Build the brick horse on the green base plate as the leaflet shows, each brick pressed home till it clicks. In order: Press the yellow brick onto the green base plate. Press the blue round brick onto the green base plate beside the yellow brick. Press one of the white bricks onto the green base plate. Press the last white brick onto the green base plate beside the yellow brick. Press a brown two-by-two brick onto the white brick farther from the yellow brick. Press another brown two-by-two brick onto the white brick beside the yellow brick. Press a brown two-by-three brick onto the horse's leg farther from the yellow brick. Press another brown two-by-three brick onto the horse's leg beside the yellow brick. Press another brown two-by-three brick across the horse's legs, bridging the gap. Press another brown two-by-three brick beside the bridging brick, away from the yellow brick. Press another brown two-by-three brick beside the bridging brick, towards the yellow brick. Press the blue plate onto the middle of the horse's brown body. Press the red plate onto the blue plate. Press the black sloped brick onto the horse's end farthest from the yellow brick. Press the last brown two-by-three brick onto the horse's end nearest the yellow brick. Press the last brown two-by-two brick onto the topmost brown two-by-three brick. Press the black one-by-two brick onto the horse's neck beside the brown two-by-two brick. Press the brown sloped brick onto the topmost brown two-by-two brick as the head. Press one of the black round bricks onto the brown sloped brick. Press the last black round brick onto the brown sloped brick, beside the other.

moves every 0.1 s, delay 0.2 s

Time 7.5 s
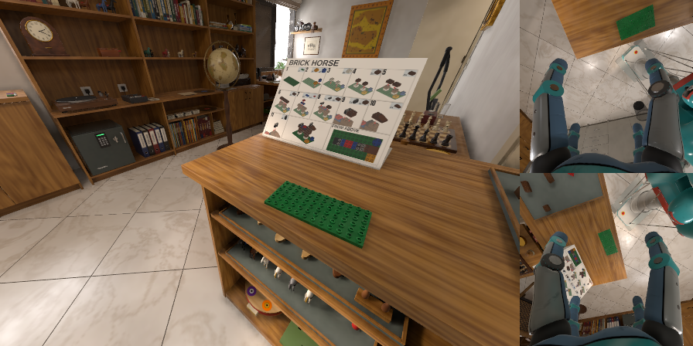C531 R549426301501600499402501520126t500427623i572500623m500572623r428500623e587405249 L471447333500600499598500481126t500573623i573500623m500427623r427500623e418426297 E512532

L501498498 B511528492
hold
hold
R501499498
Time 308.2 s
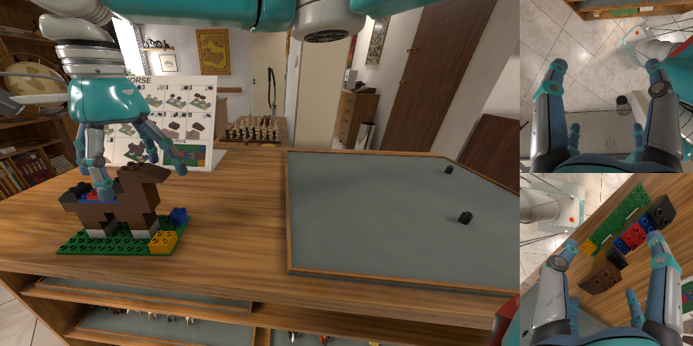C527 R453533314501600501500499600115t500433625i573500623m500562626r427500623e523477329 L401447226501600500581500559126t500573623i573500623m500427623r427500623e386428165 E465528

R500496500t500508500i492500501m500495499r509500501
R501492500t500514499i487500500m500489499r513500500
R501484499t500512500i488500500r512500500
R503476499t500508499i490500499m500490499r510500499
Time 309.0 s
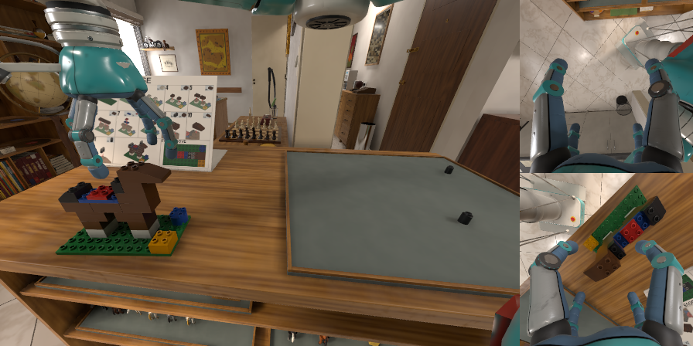C527 R457523315501600501503499600097t500444623i555500623m500555623r445500623e529471332 L401447226501600500581499559126t500573623i573500623m500427623r427500623e386428165 E465528

R553494515500510500500t500507500i488500500m500488500r512500500
R552499515499510500500t500508500i488500500m500488500r512500500
R553502515499511500500t500509500i488500500m500488500r512500500
R553503515500512500500t500509500i488500500m500488500r512500500
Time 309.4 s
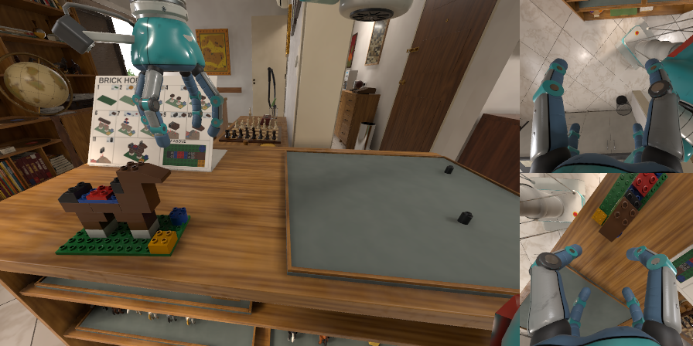C527 R478519322501600501516499599077t500451623i541500623m500541623r459500623e551469339 L401447226501600500581499559126t500573623i573500623m500427623r427500623e386428165 E465528

R553504515500512500500t500512500i488500500m500488500r512500500
R552506515500512500500t500512500i487500500m500488500r512500500
R552507516500513500500t500512500i494500500m500495500r506500500
R552507516500514500500t500513500i494500500m500494500r506500500
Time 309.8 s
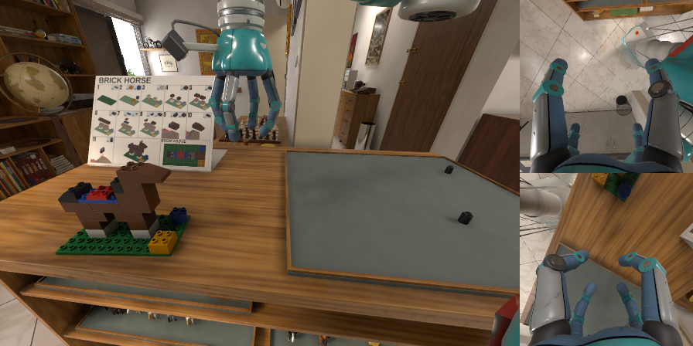C527 R501521329500600500533500594052t500463623i528500623m500528623r472500623e575469338 L401447226501600500581499559126t500573623i573500623m500427623r427500623e386428165 E465528

R552508515499514500500t500507500i496500499m500496499r504500499e553488481
R552509515499514500500t500511496i480500492m500480492r519500492
R552509515500514500500t500504500i499500500m500498500r501500500
R551510515500514500500t500510496i488500494m500488494r512500494
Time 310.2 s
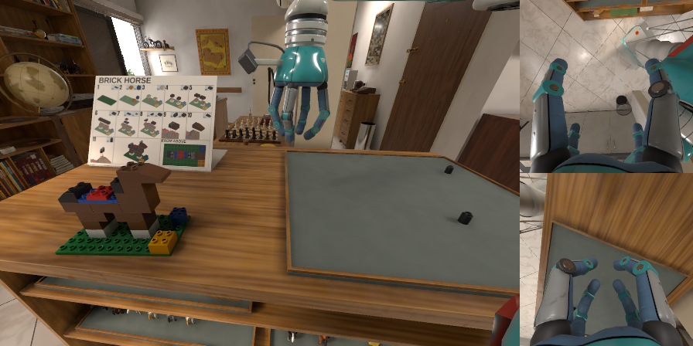C527 R523524336500600500552500585032t500476623i521500623m500521623r479500623e598464331 L401447226501600500581499559126t500573623i573500623m500427623r427500623e386428165 E465528

R551510516500515500500t500498502i508500503m500508503r492500503
R552510516500515500500t500499501
R552510515500515500500
R551510515500515499500
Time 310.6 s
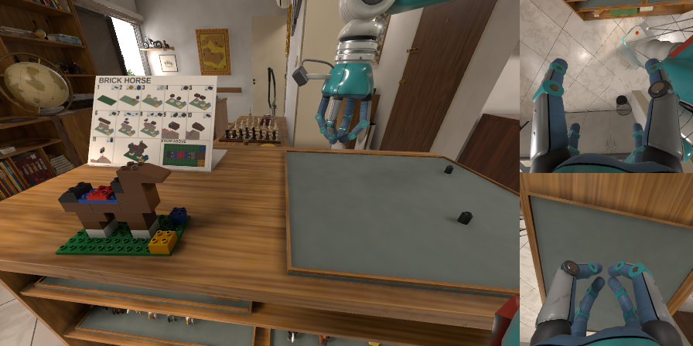C527 R545529343499600500570501572018t500482622i513500620m500514620r486500620e614458318 L401447226501600500581500559126t500573623i573500623m500427623r427500623e386428165 E465528

R551510516500515499500
R551509516500514500500
R552509516500514500500
R552509515500514500500
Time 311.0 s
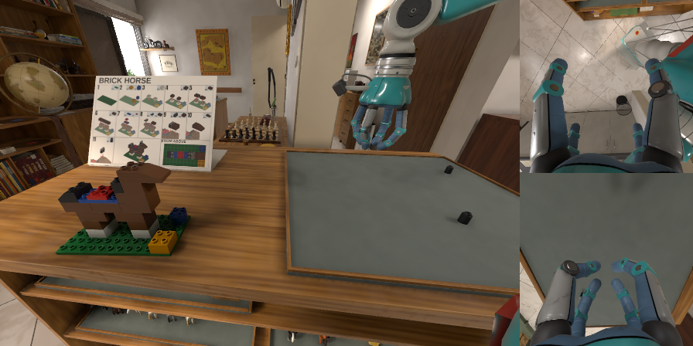C527 R568534350500600499584500554027t500480623i520500623m500520623r480500623e622452308 L401447226501600500581500559126t500573623i573500623m500427623r427500623e386428165 E465528

R552508515501514500500
R552506516501513500500
R552505516500512500500
R552505516500512500500
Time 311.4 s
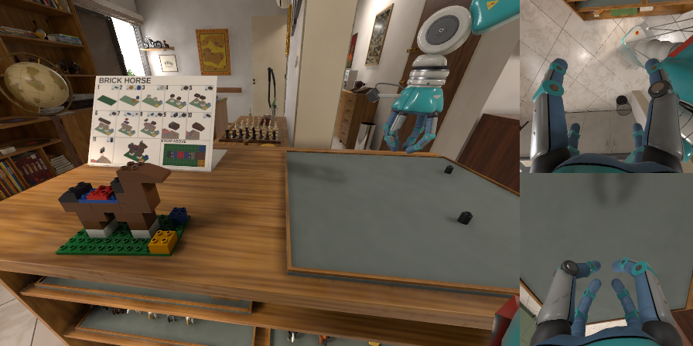C527 R590538356500600500593500536027t500480623i520500623m500520623r480500623e624448303 L401447226501600500581500559126t500573623i573500623m500427623r427500623e386428165 E465528

R552504516500512500500
R553503516500511500500
R553503515500511499500
R552504515500510499500
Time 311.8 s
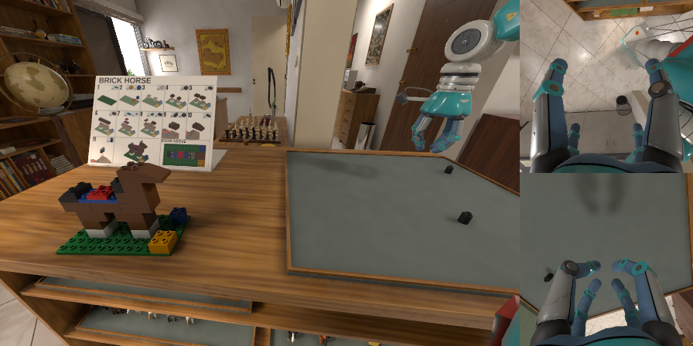C527 R613540364499600500598501518027t500480623i520500623m500520623r480500623e624449303 L401447226501600500581500559126t500573623i573500623m500427623r427500623e386428165 E465528

R548506515500509500500
R542510513500507500500
R532513509501505500500
R519515505501504499500
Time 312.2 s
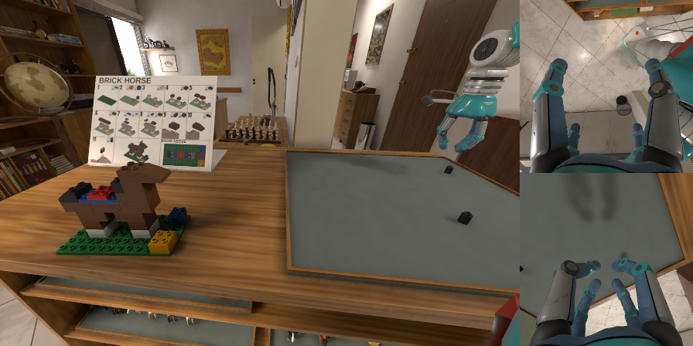C527 R634543370499600499600501504027t500480623i520500623m500520623r480500623e623456308 L401447226501600500581499559126t500573623i573500623m500427623r427500623e386428165 E465528

R509512502
R503508501500501500500
R501504500
hold
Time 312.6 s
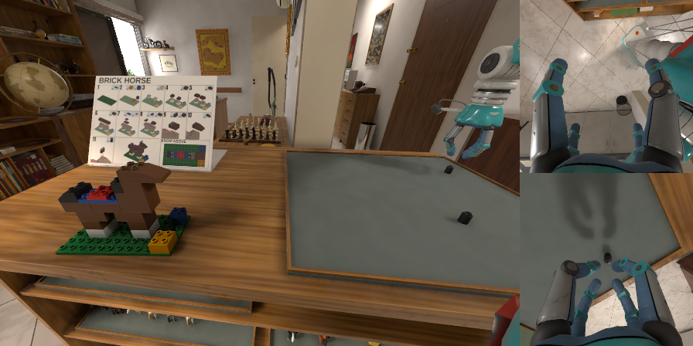C527 R641549372500600500600500500027t500480623i520500623m500520623r480500623e623462311 L401447226501600500581500559126t500573623i573500623m500427623r427500623e386428165 E465528

hold
R500498500
hold
R500503500r500500501
R500514501
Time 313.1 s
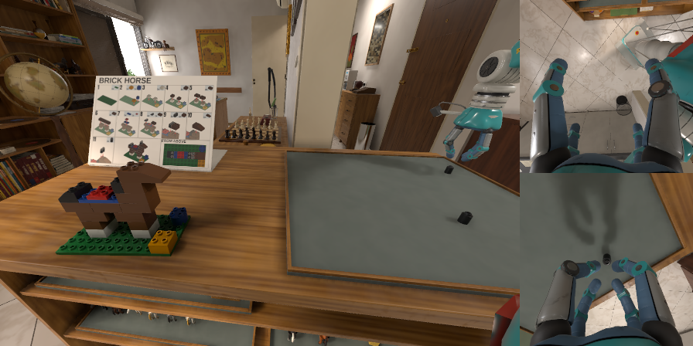C527 R641550373500600500600500499027t500480623i520500623m500520623r480500623e622462311 L401447226501600500581500559126t500573623i573500623m500427623r427500623e386428165 E465528

R500521501r501500500e495513508
R500519501
R500514501
R500513499
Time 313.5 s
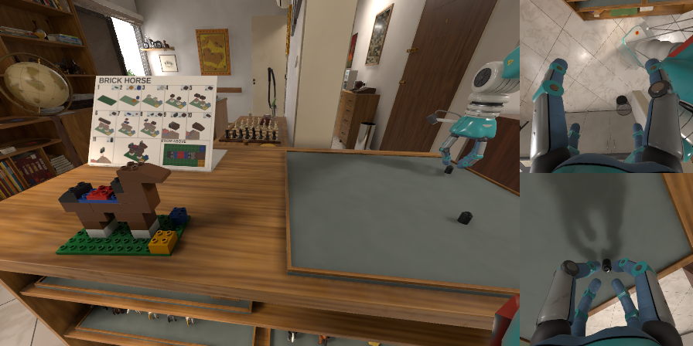C527 R641557373499600500600501499027t500480623i520500623m500520623r480500623e621467314 L401447226501600500581500559126t500573623i573500623m500427623r427500623e386428165 E465528

R500511499
R501508500
R500505500
hold
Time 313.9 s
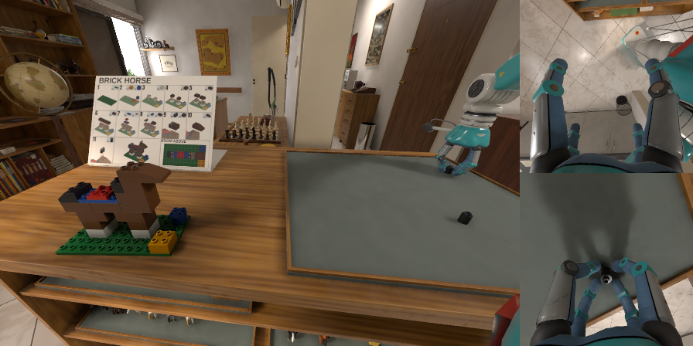C527 R641562373500600500600500499027t500480623i520500623m500520623r481500623e620470315 L401447226501600500581500559126t500573623i573500623m500427623r427500623e386428165 E465528

hold
Rm500500501r499500501
hold
R500500500t500504500i496500500m500496500r504500500
R500495499
R499492499t500504500i495500500m500495500r504500500
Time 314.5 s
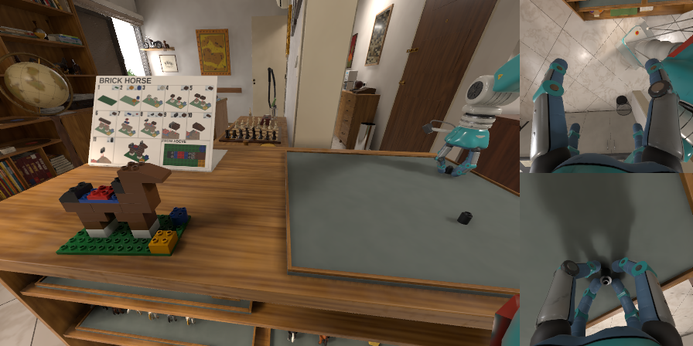C527 R641562373500600500600500499026t500481623i519500623m500520623r481500623e620471315 L401447226501600500581499559126t500573623i573500623m500427623r427500623e386428165 E465528

Rt500504500i495500500m500496500r504500500
Rt500504500i495500500m500496500r504500500
R501499500t500504500i495500500m500495500r504500500
R501498500t500505500i495500500m500495500r505500500
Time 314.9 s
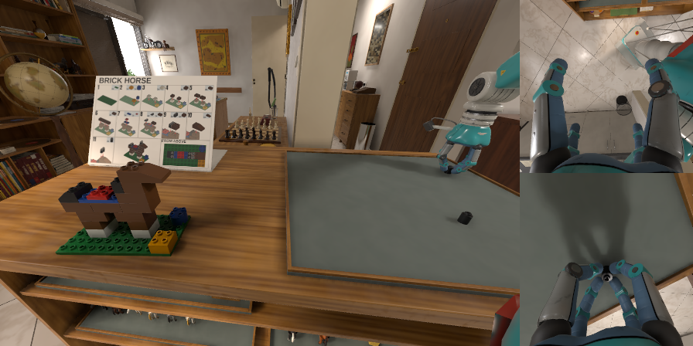C527 R641560373500600500600500500015t500486623i514500623m500515623r486500623e621469314 L401447226501600500581500559126t500573623i573500623m500427623r427500623e386428165 E465528

R500495500t500502499i496500498m500497498r503500498
R500489500t500508495i487500492m500488493r513500493
R500480500t500514491i479500486m500479486r521500486
R495472498t500516490i477500484m500477485r523500485
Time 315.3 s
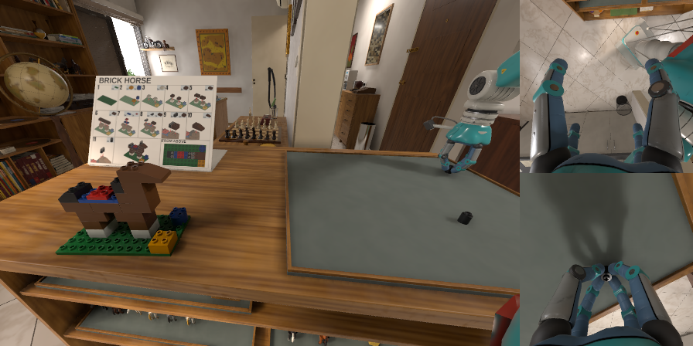C527 R641558373500600500600500499012t500488623i512500623m500513623r487500623e621468314 L401447226501600500581500559126t500573623i573500623m500427623r427500623e386428165 E465528

R483467494t500515491i478500485
R470469490
R458478487i478500486
R451486485
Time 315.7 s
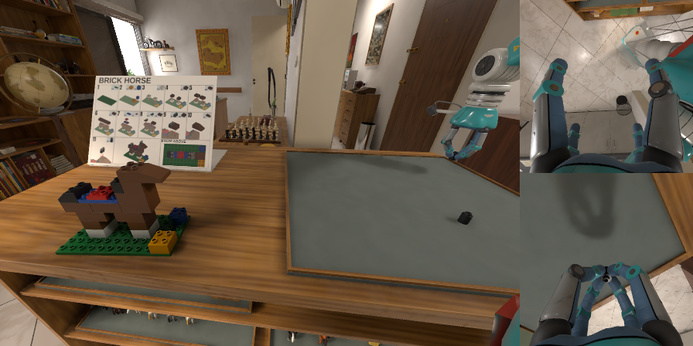C527 R634546371500600500600500499010t500489622i511500622m500512622r488500622e623457308 L401447226501600500581500559126t500573623i573500623m500427623r427500623e386428165 E465528

R448492484
R447494484
R447494484
R447493484
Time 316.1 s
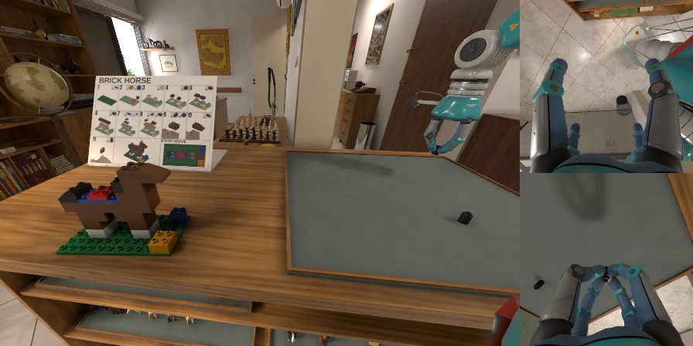C527 R615543365500600500600500499010t500489622i511500622m500512622r488500622e624451304 L401447226501600500581500559126t500573623i573500623m500427623r427500623e386428165 E465528

R448491484
R448490484
R448488484
R448487484
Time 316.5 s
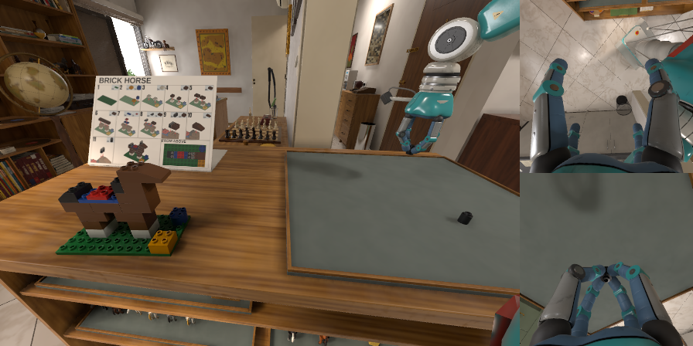C527 R589539358500600500600500499010t500489622i511500622m500512622r488500622e624449304 L401447226501600500581500559126t500573623i573500623m500427623r427500623e386428165 E465528

R449486484
R449486485
R449485485
R449484484e483512523
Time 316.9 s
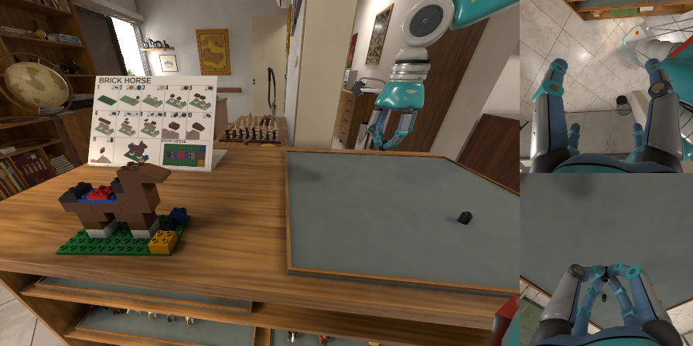C527 R567534351500600501600500499010t500489622i511500622m500512622r488500622e621453310 L401447226501600500581500559126t500573623i573500623m500427623r427500623e386428165 E465528

R449484484e479511525
R450484484e473512527
R450484484
R449483484499500501500
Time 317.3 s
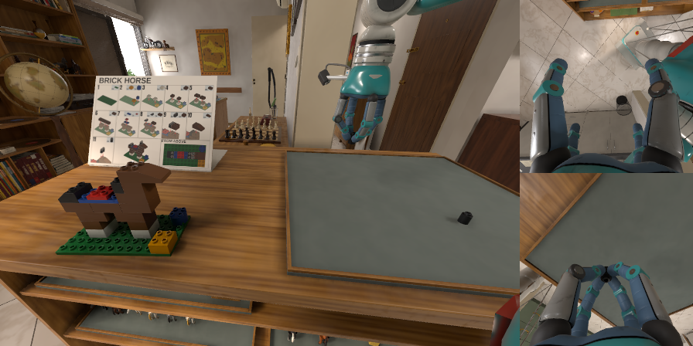C527 R545527344500600501600500499010t500489622i511500622m500512622r488500622e612458321 L401447226501600500581500559126t500573623i573500623m500427623r427500623e386428165 E465528

R449484485
R449485485
R449485484
R449486484
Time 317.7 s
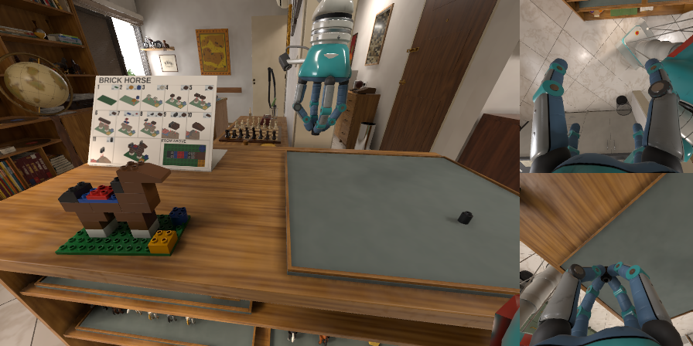C527 R523521338500600500600500500010t500489622i511500622m500512622r488500622e595463332 L401447226501600500581500559126t500573623i573500623m500427623r427500623e386428165 E465528

R449487484
R449488484e447500511
R448489484e444496506
R448490484e444498502
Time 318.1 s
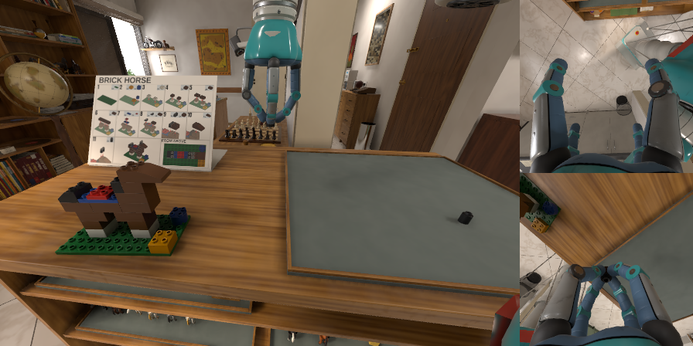C527 R500516331500600500600500500010t500489622i511500622m500512622r488500622e572466339 L401448226501600500581500559126t500573623i573500623m500427623r427500623e386428165 E465528

R448492483
R448493484
R448497484
R448500484
